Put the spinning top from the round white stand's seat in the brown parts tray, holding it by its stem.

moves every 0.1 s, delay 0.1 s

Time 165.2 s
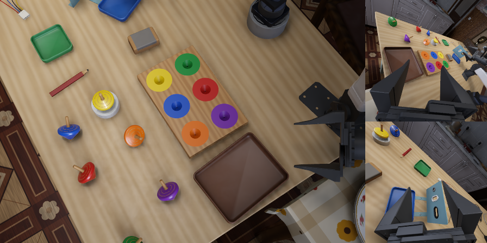C569 R451676410438546437427438527075 L548665302406532514498457590075

hold
L498501499496502499500
L495501497490507499500
L488502498478515499500
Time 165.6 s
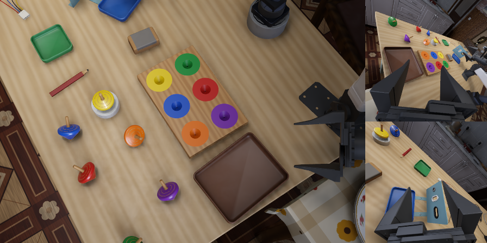C569 R451676410438546437427438527075 L548665302407533514498456590075

L480505500463526500495
L472507502451535501500
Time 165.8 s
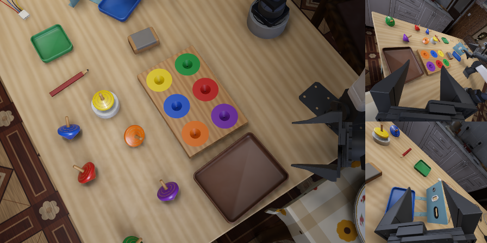C569 R451676410438546437427438527075 L547666302408534518503460592075

L465509506445542504496
L460512510443546505500
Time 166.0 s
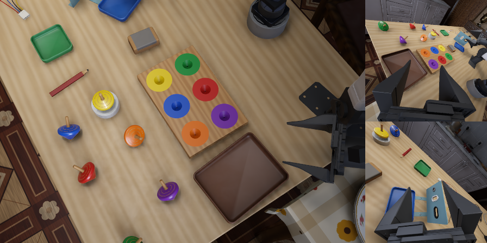C569 R451676410438546437427438527075 L545666303410537524513471595070

L456513512442548507494
L453514513442549508500
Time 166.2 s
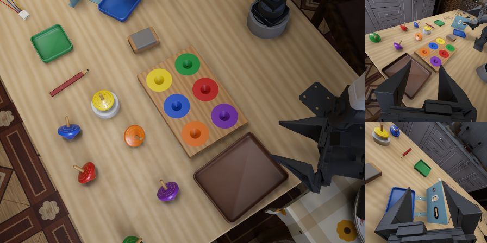C569 R451676410438546437427438527075 L539667306417543535538498593061

L451515513442548509495
L448516514442548511500
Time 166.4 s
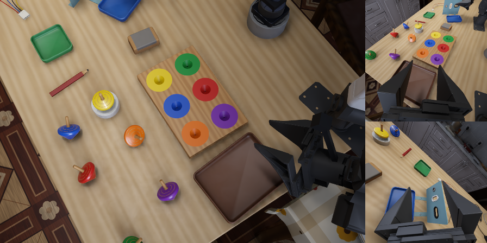C569 R451676410438546437427438527075 L533668308424549543557519580056

L445518514442547512494
L441517513441545514500
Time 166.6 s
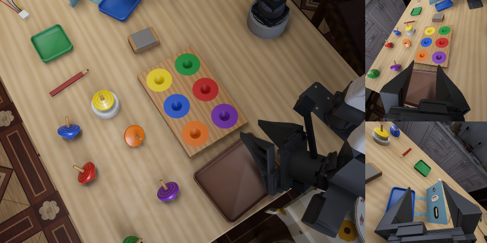C569 R451676410438546437427438527075 L526669311431555547571538560050

L437515512441544516496
L433512510439543518500
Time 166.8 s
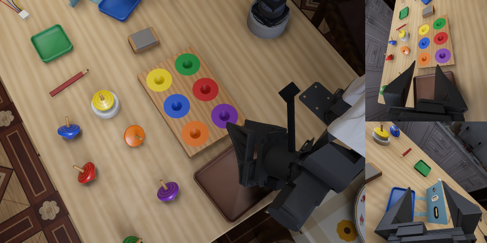C569 R451676410438546437427438527075 L519671315438562548578553534046

L430508508439542520497
L426506509438540522500
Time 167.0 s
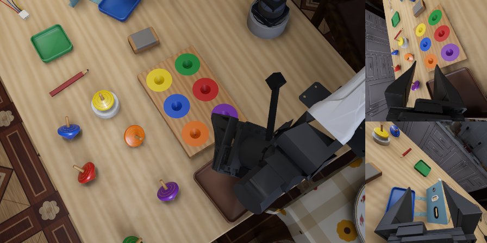C569 R451676410438546437427438527075 L511672318442568545578563504043

L423504510438539524500
L419506512438538524500
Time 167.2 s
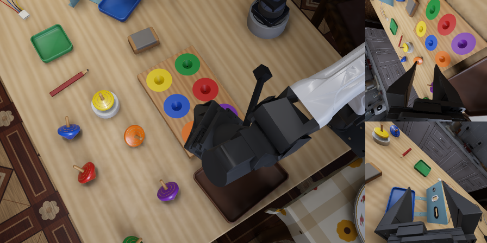C569 R451676410438546437427438527075 L503671321443572539569568474042

L416506513437537525500
L414506513437536526500
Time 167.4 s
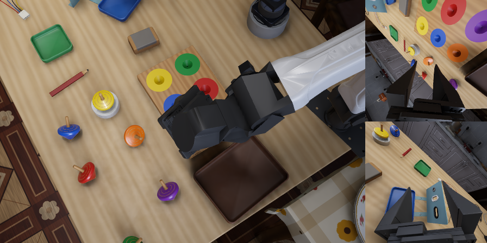C569 R451676410438546437427438527075 L494672325443575532555565447042

L413504513437534526500
L416504514441532525500
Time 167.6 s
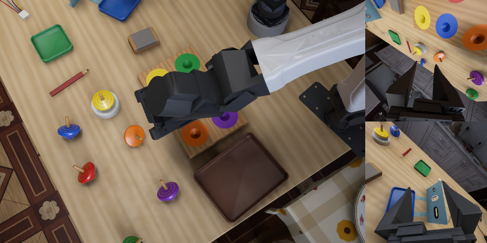C569 R451676410438546437427438527075 L487673328441576526542557430042

L422506515445529522500
L432508515453525518500
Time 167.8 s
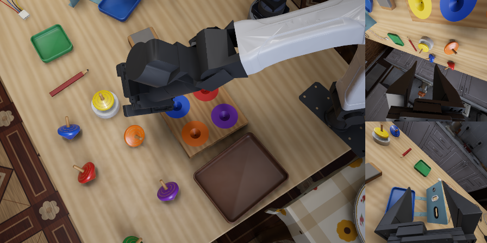C569 R451676410438546437427438527075 L475675333435575516520537409042

L444511514461520514500
L457511513471515510500
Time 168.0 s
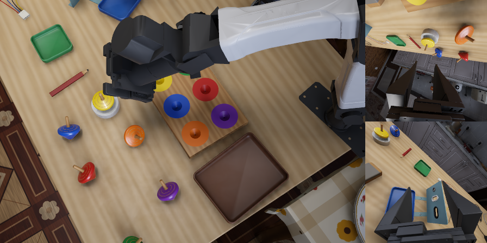C569 R451676410438546437427438527075 L467676336432573510506519402042

L469510511481510507500
L477506508488506505500
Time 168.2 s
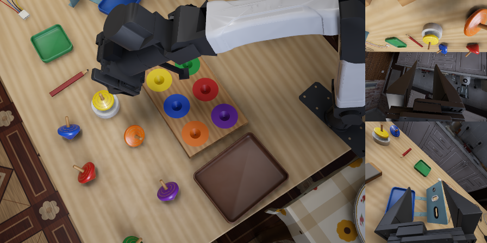C569 R451676410438546437427438527075 L463679339431572506498507400042

hold
hold
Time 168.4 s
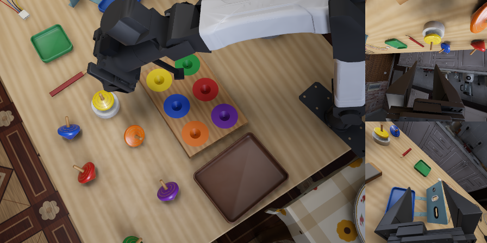C569 R451676410438546437427438527075 L461681340430572505494501400042

L488496502
hold
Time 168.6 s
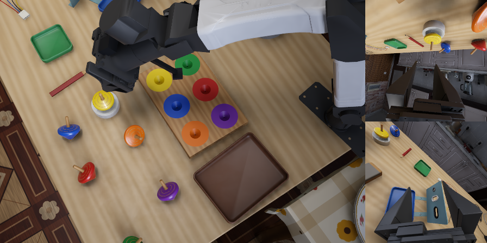C569 R451676410438546437427438527075 L460681340430571504493499400042

L492503502501499502500
L496512499502498501497
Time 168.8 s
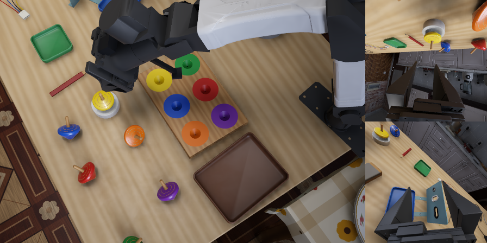C569 R451676410438546437427438527075 L460680339430571504493498400042

L495523497503498500500
L492534496504498500497
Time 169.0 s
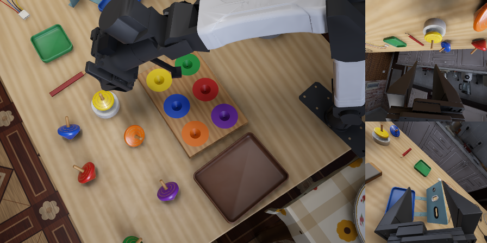C569 R451676410438546437427438527075 L460680339429570504492498400040

L490544495505498499500
L488550495
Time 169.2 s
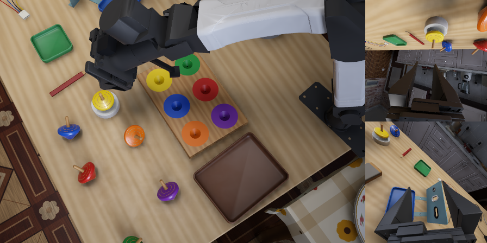C569 R451676410438546437427438527075 L459680339428569504493498400038

L485546494505498499500
L483534494
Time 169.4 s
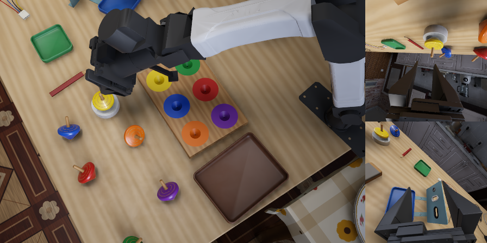C569 R451676410438546437427438527075 L458688339429571504493500400038

L482521496503499503500
L483512497503499503497
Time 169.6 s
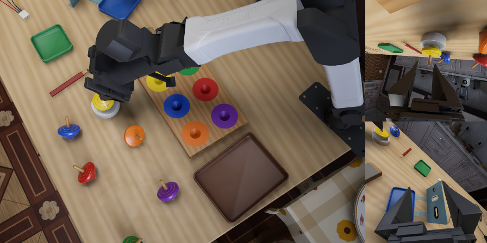C569 R451676410438546437427438527075 L456692338430571505494501400038

L485506498502499503497
L487502498502499503500
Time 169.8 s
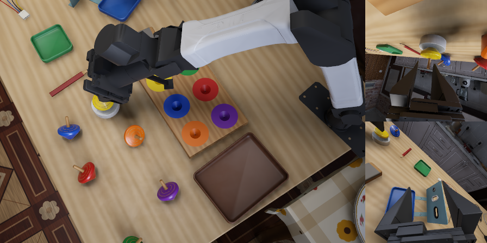C569 R451676410438546437427438527075 L455694338430571505494501400035

L488500498
L489498498502499503465
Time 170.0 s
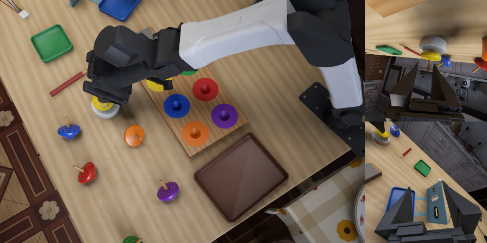C569 R451676410438546437427438527075 L455695338430571505494501400035

hold
hold
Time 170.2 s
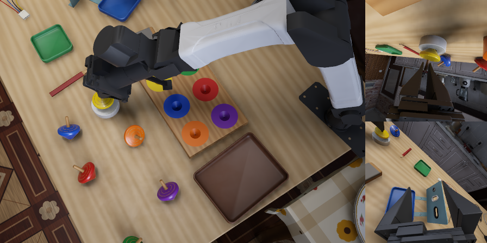C569 R451676410438546437427438527075 L454695338429570505494501400006

hold
hold
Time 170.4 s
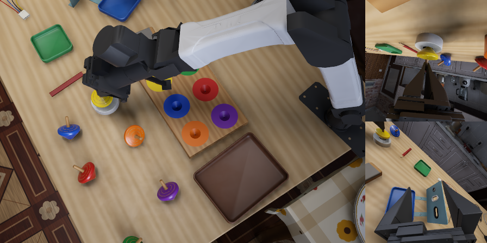C569 R451676410438546437427438527075 L454694338429570505494502400006

hold
L495489498
L500477496500500501500
L510464490496500499500
L522453483490501496500
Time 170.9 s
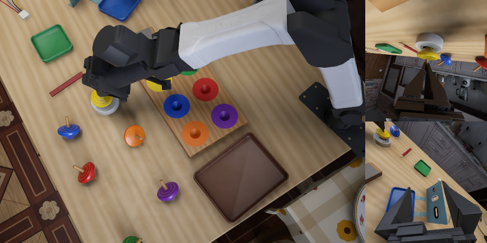C569 R451676410438546437427438527075 L454694337429570505494502400006

L538448476486502495500
L551445470482502495500
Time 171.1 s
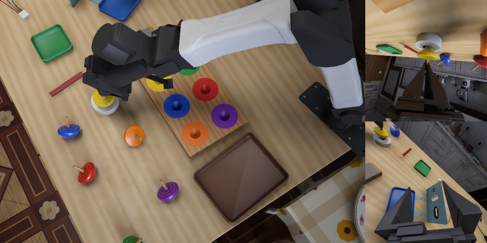C569 R451676410438546437427438527075 L456692337431573504494500400006

L559448465481503496500
L567459462480503496500
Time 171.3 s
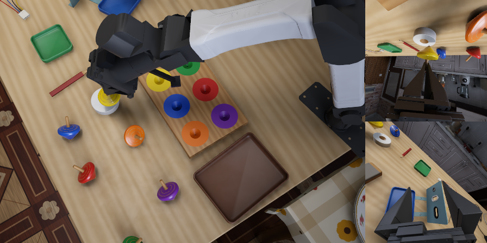C569 R451676410438546437427438527075 L461684334431573501492494400006

L577477460479503492500
L581491459479504489500
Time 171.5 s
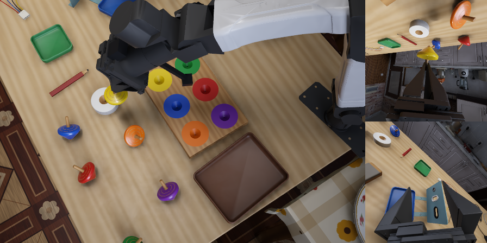C569 R451676410438546437427438527075 L466677331430571497492488401006

L582498460479504488500
L582499462479505488500
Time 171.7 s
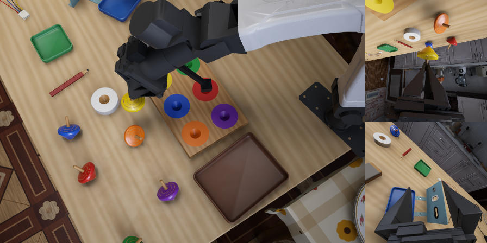C569 R451676410438546437427438527075 L478675326433573491490479403006

L580499462480506489500
L578500462480506489500
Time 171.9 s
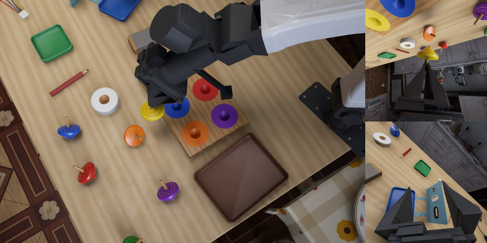C569 R451676410438546437427438527075 L488675321436575487487472405006

L577501462481506489500
L576504461482507488500
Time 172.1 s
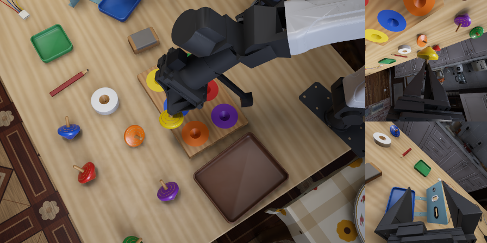C569 R451676410438546437427438527075 L497675317438576483484466408006

L575507462483507488500
L572511463484507489500
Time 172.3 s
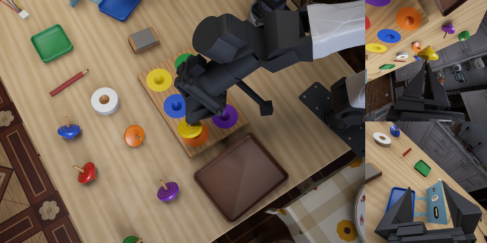C569 R451676410438546437427438527075 L506675312440577479481460410006

L565516465484506492500
L556523467485505495500
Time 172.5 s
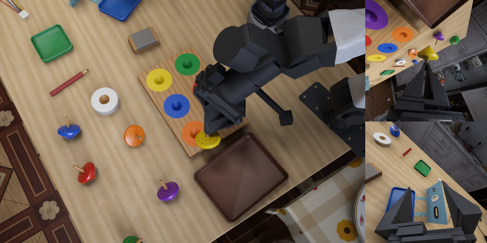C569 R451676410438546437427438527075 L515676308442577475478455413006

L545530472487503495500
L534536478489502495500
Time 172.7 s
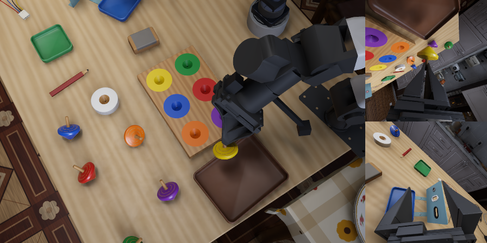C569 R451676410438546437427438527075 L521678305443577473476452416006

L523537486493501495500
L515534493495501494500
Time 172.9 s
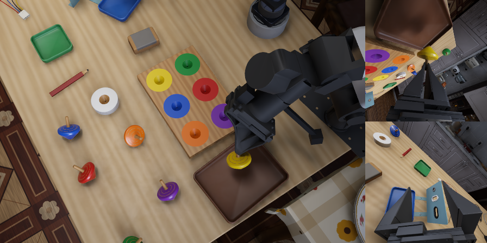C569 R451676410438546437427438527075 L529685301447579469472450418006

L508523496497501496500
L503513496
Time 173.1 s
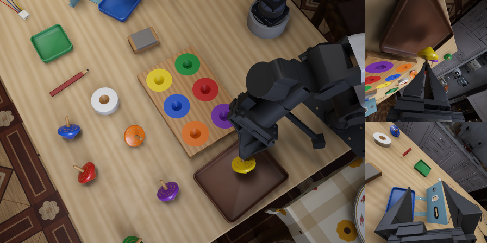C569 R451676410438546437427438527075 L532690301449581469470450419006

hold
hold
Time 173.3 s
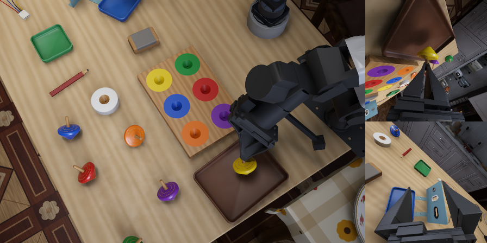C569 R451676410438546437427438527075 L532691301450581469469450419006

L501507496498500499500
L502511495
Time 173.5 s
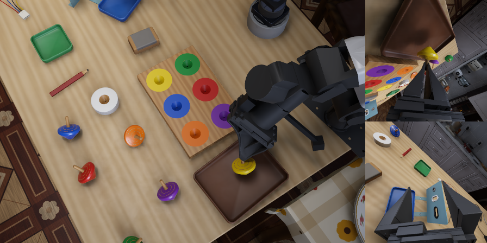C569 R451676410438546437427438527075 L532691301450581469469450419006

L500516494496499499500
L497520492494499500500
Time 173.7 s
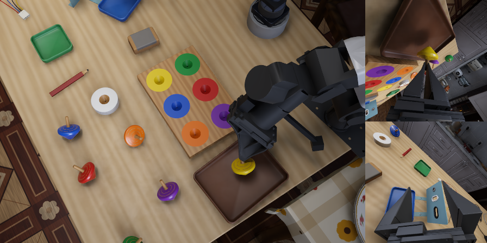C569 R451676410438546437427438527075 L532692301450581469469450419006

L497522493494500500500
L498522495494500500500
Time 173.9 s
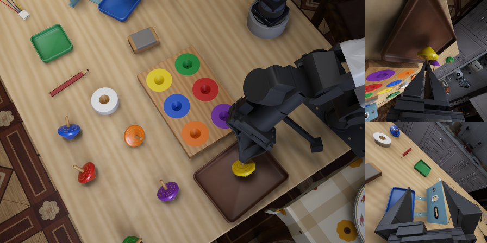C569 R451676410438546437427438527075 L532695301451581468469449420006

L499518496495501499500
L500514498496501499500
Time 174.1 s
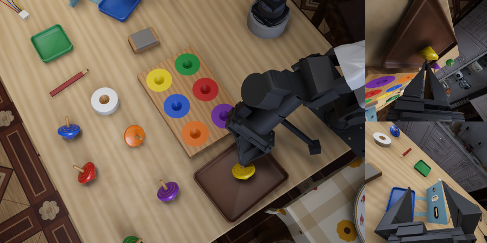C569 R451676410438546437427438527075 L532698300452581467468449420006

L501511500498501498500
hold
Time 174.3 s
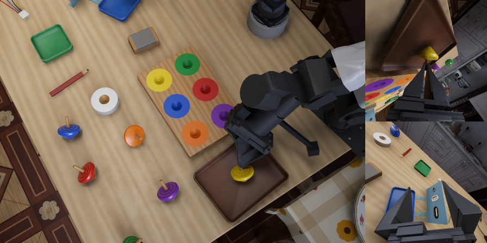C569 R451676410438546437427438527075 L531698299451580465469446422006

hold
hold
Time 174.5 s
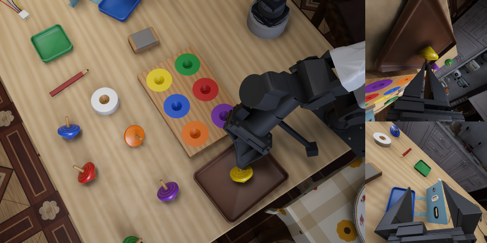C569 R451676410438546437427438527075 L531699299451579464469445422006

L506510504501502497534
hold
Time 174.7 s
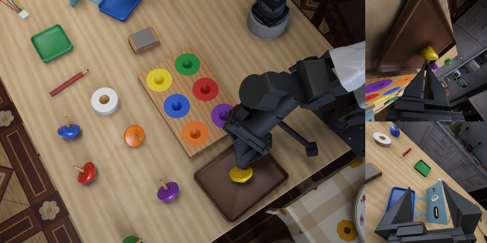C569 R451676410438546437427438527075 L531699299451579464469445422006

hold
hold
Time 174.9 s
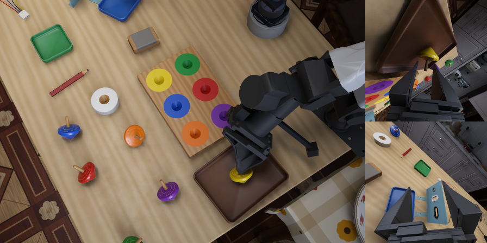C569 R451676410438546437427438527075 L532699299452580464469446422040

L501504503
L495490504500500501500
L491475505499499503500
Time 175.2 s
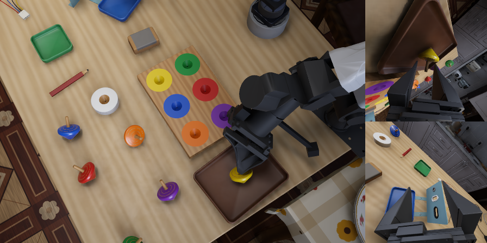C569 R451676410438546437427438527075 L532700299452580464469446422040

L498466512500497500500
L506455517500495496500
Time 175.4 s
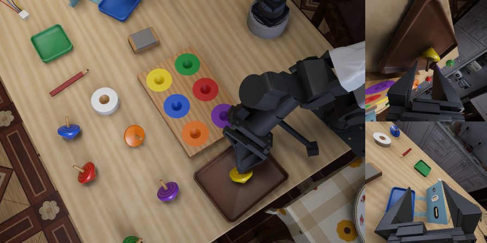C569 R451676410438546437427438527075 L532699300452580465468446422040

L506445520
L506442521500496496500
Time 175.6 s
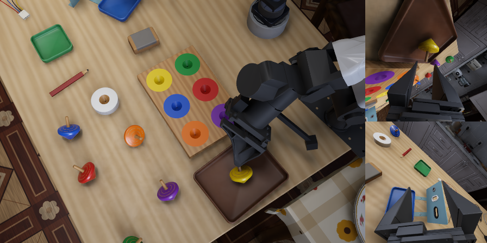C569 R451676410438546437427438527075 L530693302450579464469445422040

L502447517500498498500
L497453512499499502500
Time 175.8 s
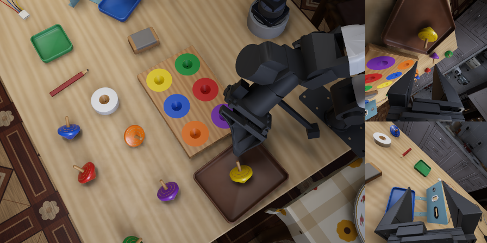C569 R451676410438546437427438527075 L529685305450579465469446422040

L497465507
hold
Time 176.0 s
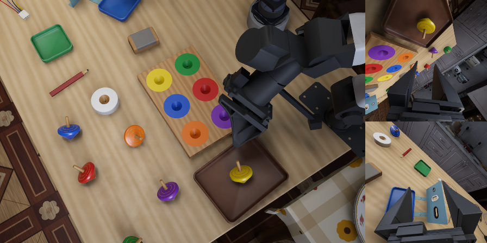C569 R451676410438546437427438527075 L528679307449579465470446422040

hold
hold
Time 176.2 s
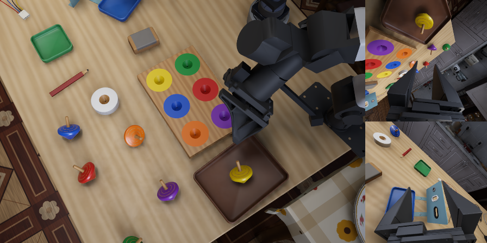C569 R451676410438546437427438527075 L527676307449578465470445422040

hold
hold
